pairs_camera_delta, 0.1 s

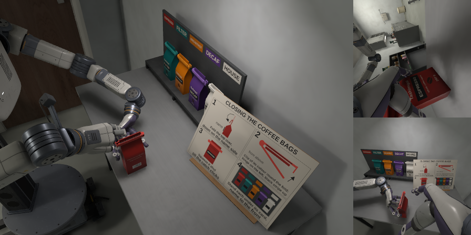R -221 56 760, -22 20 96, 94 -24 26, 96, tips 15 -13 123, 24 104 125, 6 106 125, -10 40 66, -21 39 59. L -171 128 1005, 46 85 -26, 86 -36 37, 96, tips 15 12 123, 24 -106 124, 6 -106 125, -10 -40 66, -21 -39 60. Base. Camera 891, 1 -71 -71

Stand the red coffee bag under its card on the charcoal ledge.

R: position x=+0 y=+0 z=+0 thumb thumb_x=+0 thumb_y=+0 thumb_z=+0 index index_x=+0 index_y=+2 index_z=+0 middle middle_x=+0 middle_y=+0 middle_z=+0 ring ring_x=+0 ring_y=+0 ring_z=-1 little little_x=+0 little_y=+0 little_z=-1 | L: position x=+1 y=+0 z=+0 thumb thumb_x=+1 thumb_y=+1 thumb_z=+0 index index_x=+0 index_y=+0 index_z=+0 middle middle_x=+0 middle_y=-1 middle_z=+0 ring ring_x=+0 ring_y=+0 ring_z=-1 little little_x=+0 little_y=+0 little_z=+0 | base forward=+0 left=+0 turn_left=+0.0
